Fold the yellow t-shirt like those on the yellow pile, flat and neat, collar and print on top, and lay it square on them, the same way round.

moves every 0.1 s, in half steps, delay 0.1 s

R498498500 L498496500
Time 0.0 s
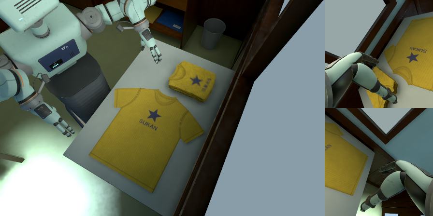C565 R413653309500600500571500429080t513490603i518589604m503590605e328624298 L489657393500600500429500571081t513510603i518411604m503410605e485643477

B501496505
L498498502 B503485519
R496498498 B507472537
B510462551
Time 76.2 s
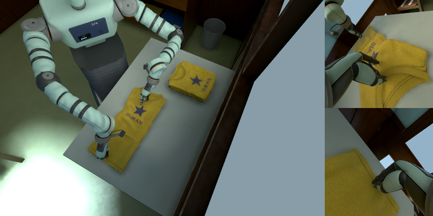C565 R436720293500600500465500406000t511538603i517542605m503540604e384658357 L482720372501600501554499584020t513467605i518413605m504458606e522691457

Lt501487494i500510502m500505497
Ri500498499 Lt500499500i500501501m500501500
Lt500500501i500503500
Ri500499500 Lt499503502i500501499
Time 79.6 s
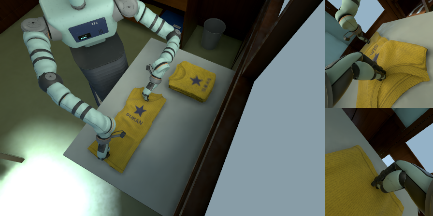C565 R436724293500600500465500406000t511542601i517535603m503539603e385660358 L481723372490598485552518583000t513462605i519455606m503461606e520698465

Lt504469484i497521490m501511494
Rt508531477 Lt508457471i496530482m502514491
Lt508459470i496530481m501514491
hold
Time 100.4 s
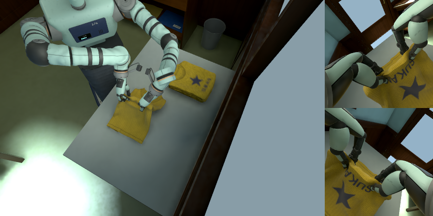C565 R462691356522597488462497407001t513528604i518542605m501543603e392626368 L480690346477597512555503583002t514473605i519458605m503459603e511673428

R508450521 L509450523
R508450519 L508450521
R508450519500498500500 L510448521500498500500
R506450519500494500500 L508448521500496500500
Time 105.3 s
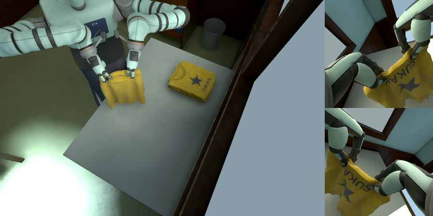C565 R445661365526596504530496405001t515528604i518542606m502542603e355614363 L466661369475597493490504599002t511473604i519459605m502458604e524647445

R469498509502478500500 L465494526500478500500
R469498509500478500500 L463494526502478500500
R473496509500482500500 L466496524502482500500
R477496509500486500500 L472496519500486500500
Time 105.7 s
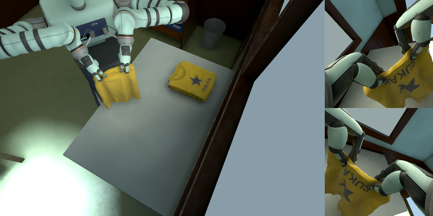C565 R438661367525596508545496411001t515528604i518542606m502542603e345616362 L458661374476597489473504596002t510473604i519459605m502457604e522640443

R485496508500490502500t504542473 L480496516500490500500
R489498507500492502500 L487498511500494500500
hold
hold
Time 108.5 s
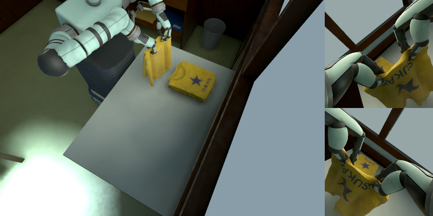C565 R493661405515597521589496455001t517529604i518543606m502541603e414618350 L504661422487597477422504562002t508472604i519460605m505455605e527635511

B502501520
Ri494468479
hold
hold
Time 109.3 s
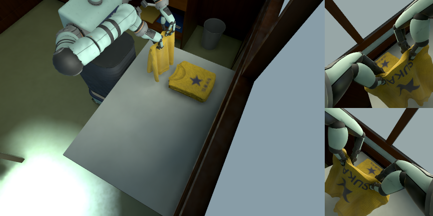C565 R498661411513597522592496461000t517529604i519543606m502541602e424618351 L508661429489597477418504557002t507472604i518460605m505455605e526635519

hold
hold
hold
hold
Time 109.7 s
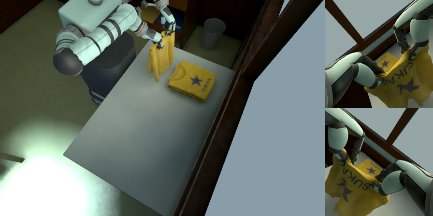C565 R498661411513597522592496461000t517529604i519543606m502541602e424618351 L508661429489597477418504557002t507472604i518460605m505455605e526635519

hold
hold
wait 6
R502502500 L502500500
R508506497 L508506497500502502500
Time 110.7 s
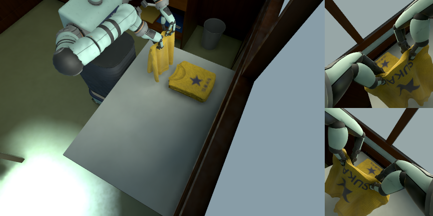C565 R498661411513597522592496461000t517529604i519543606m502541602e424618351 L508661429489597477418504557002t507472604i518460605m505455605e526635519

R517510492 L515512492
R523514490500498500500 L521514490500500500500
R529518485 L529516487500498498500
R534518482 L535518484500498498500
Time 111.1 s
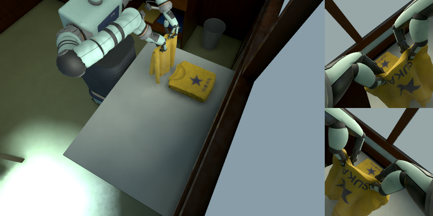C565 R502664409513597523592496462000t517529604i519543606m502541602e426620351 L512664427488597477418503557002t507472604i518460605m505455605e526638519

R538516482 L538516482
R540512480 L538510482
R540508480 L540508482
R540506478 L542506479
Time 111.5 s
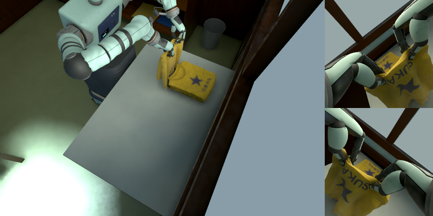C565 R511668404513597523592497462000t517529604i519543606m502541602e429623351 L521668423488597477418503557002t507472604i518460605m505455605e528643517

R542506477 L542506477
R542508477 L542506477
R540510478 L540510480
R538512480 L538514480
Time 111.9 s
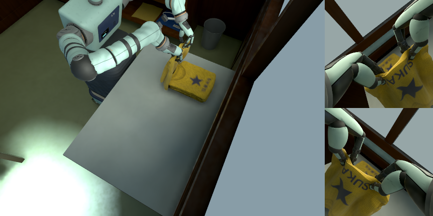C565 R521670399513597523592497462000t517529604i519543606m502541602e434626352 L531670418488597477418503557002t507472604i518460605m505455606e528647513

R536514480 L536516480
R536518480 L536516480
R536520480 L536520480t512457473
R534522480 L534522482
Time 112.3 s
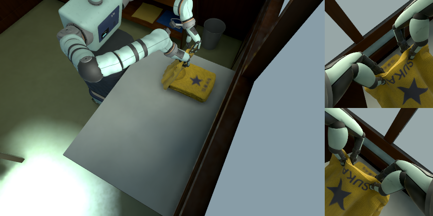C565 R530674394513597523592497462000t517529604i519543606m502541602e438630353 L540674413488597477418503557002t507472604i518460605m505455606e529651510

R531520485 L531520485
R523516488 L525516487
R515512490 L515510492
R510508495 L510506495
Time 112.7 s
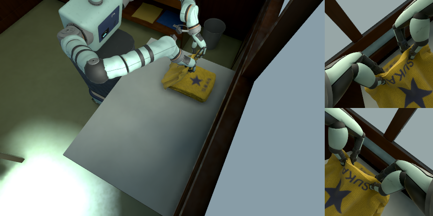C565 R536679391513597523592497462000t517529604i519543606m502541602e442634354 L547679409488597477418503557002t507472604i518460605m505455606e529655506

hold
R500498500
hold
hold
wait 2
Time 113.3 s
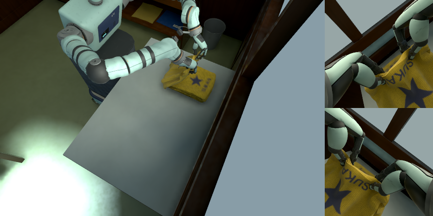C565 R538680390513597523592496462000t517529604i519543606m502541602e443635355 L547680409488597477418504557002t507472604i518460605m505455606e528656505

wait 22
R502500498500498500500 L502500500500498500500
R506504495500496502500 L508506497500496502500
R512510495500496502500 L511510493
R517514490 L515514492500498502500
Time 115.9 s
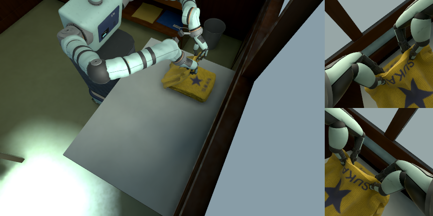C565 R539681389512597523593497463000t517529604i519543606m502541602e444636355 L549682408488597477417503555002t507472604i518460605m505455606e528656505

R523518488500498502500 L521520490
R525522487 L525522487500498502500
R525526487502498502500 L525524487
R527524485 L525524487502498500500
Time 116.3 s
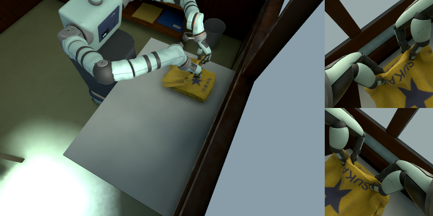C565 R544687387510597524594499465000t517529604i519543606m502541602e447640357 L554687405486596477416501554001t507472604i518460605m505455606e528659501

R525524485500500502500 L525524487502498502500
R525524487500500502500 L523524488
R525526487500500502500 L525524489500500500500
R525526485 L525524487500500502500i495526482
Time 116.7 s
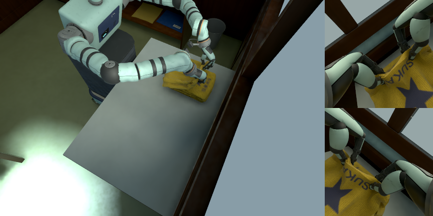C565 R550693383507597525594502466000t517529604i519543606m502541602e452645360 L560693402485596478415499553000t505470603i518462604m505455606e527662496

R525524485500500502500 L525526487502500502500
R523526488 L525526487
R523528488500500500500 L523526488500500500500
R523526488500500500500 L523526490500500502500
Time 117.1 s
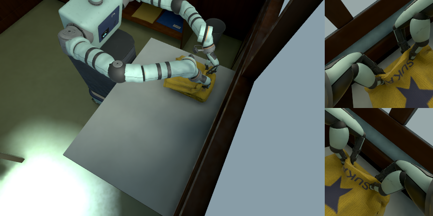C565 R556699380506596526594504466000t517529604i519543606m502541602e457650365 L566699399483596480416497553000t505471603i518462604m505455606e525664490

R519522490500500502500 L521524490
R515520490 L515520492502500500500
R511514493 L512512495502500500500
R506508497500500500500 L508508497
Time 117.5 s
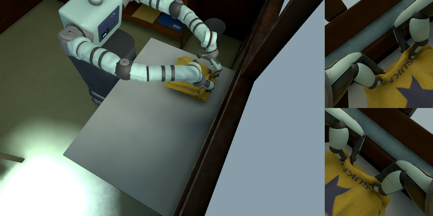C565 R561705378504596526594505466001t517529604i519543606m502541603e462655372 L570705397482596481416495553000t505470603i518462604m505454606e522666483

R502506500
hold
R498502500 L500502502
hold
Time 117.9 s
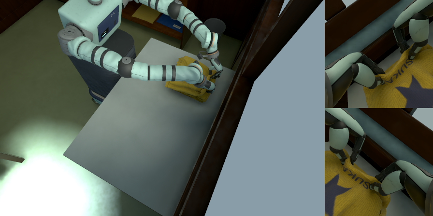C565 R562705377504596527594505466001t517529604i519543606m502541603e464657376 L571705396482596481416495553000t505470603i518462604m505454606e521666481

hold
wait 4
R498500500498502498500 L500500500
R500498500498504496500 L502498500498502498500
R500498498 L504498500498502496500
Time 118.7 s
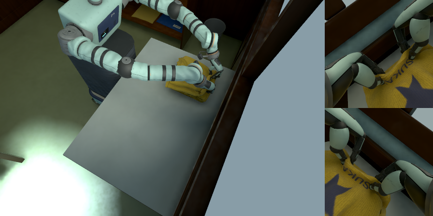C565 R562705377505596526594505465001t517529604i519543606m502541603e464657375 L572705396482596481416495553000t505470603i518462604m505454606e521666481

R502498498498502496500 L504498500498502496500
R502500500498502496500 L504498500496502496500
R502500500498502496500 L504500500496502496500
R502500500498502496500 L504500500498502496500
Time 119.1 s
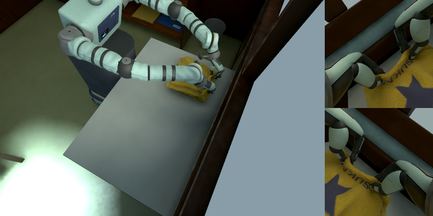C565 R563705377508597525593502464001t517529604i519543606m502541603e464657375 L573705395484596479416498554000t505470603i518462604m505454606e521666481

R500502498 L502500500
R498502498500500498500 L500500500498500498500
hold
hold
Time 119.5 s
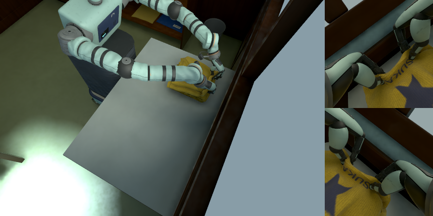C565 R564705376509597524593500463001t517529604i519543606m502541603e464657375 L574705395486596478416500555000t505470603i518462604m505454606e521666480

R496498500 L498498502
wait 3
Rt502542474 L496500502500500500500t513459475
Rt501534482i496477487m502497498 Lt512466483i497517489m499510494
Rt497509497i499500498m501511502 Lt508491498i500495500m499493499
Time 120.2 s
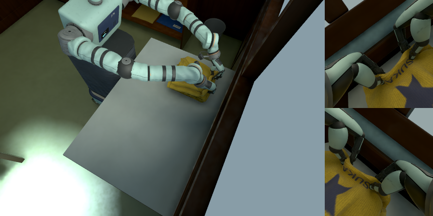C565 R564705376509597524593500463000t517529604i519543606m502541603e464657375 L574705395486596478416500555000t505470603i518462604m505454606e521666481

Rt496483501i500523500m501524503 L498498500t508517502i501472502m499483499
Rt496477501i499526499m501525502 Lt508524501i501470500m500479499
R496498502t496475499i499525497m501519500 Lt506527500i498472498m500480499
Rt497481498i499511499m501509500 L494496503t503520498i498488499m500490500
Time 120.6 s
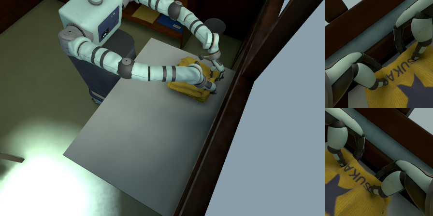C565 R564705376509597524593500463030t514519605i518561606m503562606e464657375 L574706395485597478416500555029t512480605i519440606m503439605e521666480

Rt498487497i500502500m500503500 Lt502513498i499497500m500497500
Li500502500
Rt499496499 Lt500503499i500502500
R496498502t500499500 L496498502t499500500
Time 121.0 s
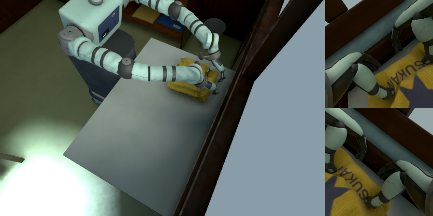C565 R564705376509597524593500463057t512501603i518571605m504571606e464657375 L574705395485596478416500555059t515500603i517428605m503429605e521666481

Rt500502501 L498496502t499497500
R496496500t500504501 L500494502t498493501
R498494500t501505501 L500494500t498493501
R500494500t501505500 L500494500t499495501
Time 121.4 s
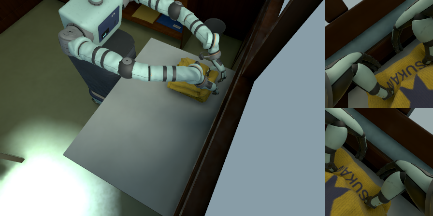C565 R565705376509597524593500463056t512502603i518571605m503571606e464657376 L575705395485596478416500555056t514498603i517429605m503429605e521666480

R500492498t501504500 L502494500t500497501
R500490500t500503501 L502492500
R500486500t500502501 L500486500
R498480500 L500480500
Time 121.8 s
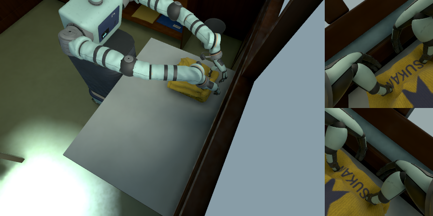C565 R566704375509597524593500463051t512507604i518571605m503571606e466657379 L576705394485596478416500555051t513493604i517429605m503429605e519665478

R496472500 L498472502
R494466501 L496466502
R492464503 L496462502
R490464503e498478504 L494464505
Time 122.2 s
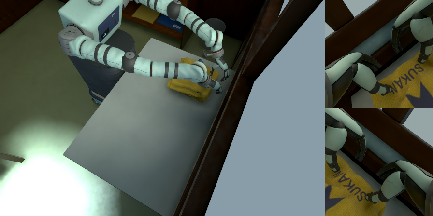C565 R567699375509597524593500463050t513508604i518571605m503571606e467655382 L577699393485596478416500555051t513492605i517429605m503429605e519662476

R490476503e499482506 L494476505
Re501496508 L494488505
R492494503
hold
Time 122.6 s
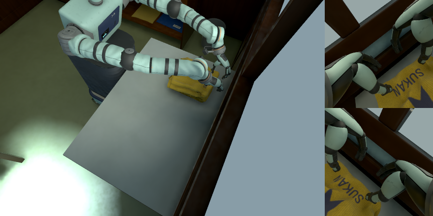C565 R567695375510597524593500463050t513508604i518571605m503571606e467651382 L577695393485596478416500555051t513492605i517429605m503429605e519660476

hold
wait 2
L492496505
hold
hold
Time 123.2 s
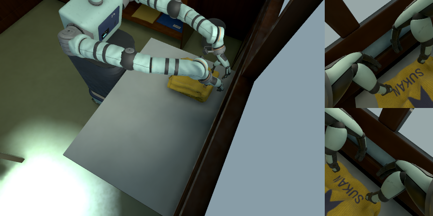C565 R567695375509597524593500463050t513508604i518571605m503571606e467651382 L577695394485596478416500555051t513492605i517429605m503429605e519660476

L494496505
hold
hold
R486494503498500498500 L491494507500502498500
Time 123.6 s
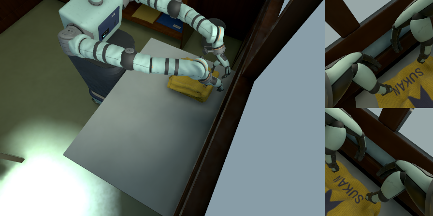C565 R567695375509597524593500463050t513508604i518571605m503571606e467651382 L576695394485596478416500555051t513492605i517429605m503429605e520660477

R478490502498498498500 L487490513
R470484501498496498500 L482484522500504496500
R462480502496496496500e468482449 L477480527499506494500
R452476503495494494500 L471476533499508494500
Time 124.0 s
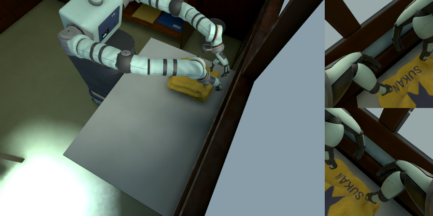C565 R564693375510597523594499465050t513508604i518571605m503571606e463647375 L575693396487597478417502556050t513492605i517429605m503429605e522661482

R444474502495494494500 L468474542499510494500
R438476503493492495500 L465476546499512492500
R432478501493490495500 L461478550499512490500
R430484499494490497500 L462484554499512492500
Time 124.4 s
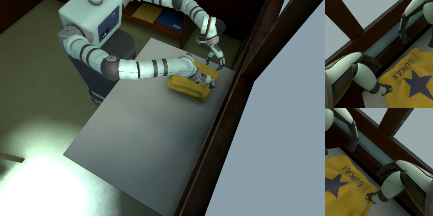C565 R553689375514597518595492469050t513508604i518571605m503571606e452639361 L569689404492597478422507562050t513492605i517429605m503429605e527662497

R430488499496490498500 L462488556501512494500
R429490497496488498500 L462490556501512494500e503498568
R429490495494488499500 L462490556499512494500
R429492493494488499500 L462490558499512494500
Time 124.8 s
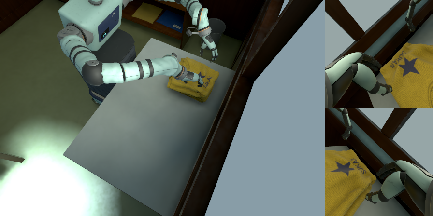C565 R538686374516598515597488477050t513508604i518571605m503571606e438634351 L561686416497598478428513568050t513492605i517429605m503429605e529663513

R427492494494488499500 L462490560499512492500
R427494496494488499500 L462494558499512492500
R429494497494488499500 L460494557499512494500
R429496497496488498500 L460494555499512494500
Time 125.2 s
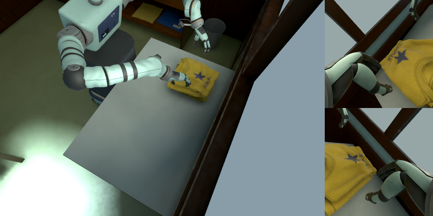C565 R523685373517598511598484486050t513508604i518571605m503571606e424632344 L553685429502597477435518574050t513492605i517429605m503429605e527662529

R430496499496490498500 L460496555501512494500
R430498501494490499500 L457498553499510492500
R432502503492488501500 L455500549497510490500
R432508505492488501500 L453506549497512490500
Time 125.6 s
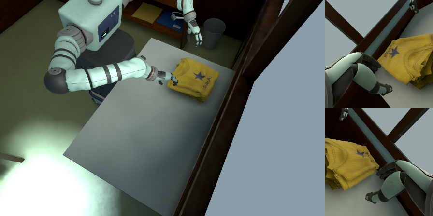C565 R508685373519598509598481495050t513508604i518571605m503571606e410631341 L544685440506597476442523579050t513492605i517429605m503429605e523660543

R434510507492488501500 L453512549497512490500
R436512507494488501500 L455514545495510490500
R440514506494490503500 L458514541495508490500
R450514507494492503500 L463512532497508492500
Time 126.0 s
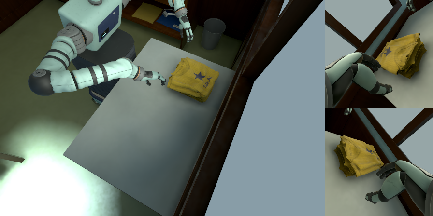C565 R493687374519598505598481505050t513508604i518571605m503571606e397632339 L535688451512595472451530582050t513492605i517429605m503429605e516658556

R460514506496494500500 L469510525499508494500
R470510505496494500500 L476510521500506496500
R478506504 L484506516498504498500
R486502503 L489502509500502498500
